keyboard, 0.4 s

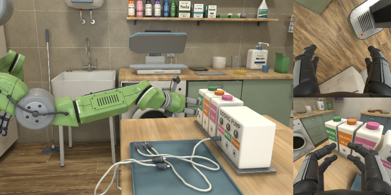R 171 272 906, 71 32 63, 67 -1 -75, 27, tips 18 -22 147, 18 22 146, -18 21 147, -18 -22 147. L -496 365 928, 0 100 0, -58 0 -81, 126, tips 18 74 147, 18 -74 147, -18 -74 147, -18 74 147. Base. Camera 400, 0 26 97, 100 -1 0

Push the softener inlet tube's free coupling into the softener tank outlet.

R> a47 r4 w10 q24 x1
